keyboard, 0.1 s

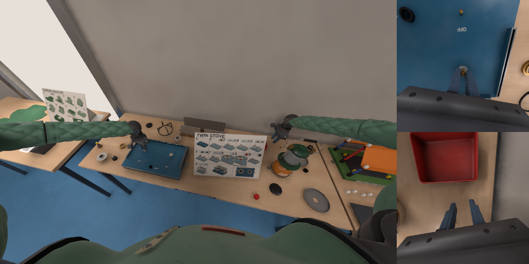R 584 816 627, -14 99 1, 4 0 100, 30. L -381 779 526, 0 100 -1, -89 0 46, 12. Base. Head -4 49. Camera 857, 0 76 65, 100 0 0

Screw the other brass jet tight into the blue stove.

L> e12 x4
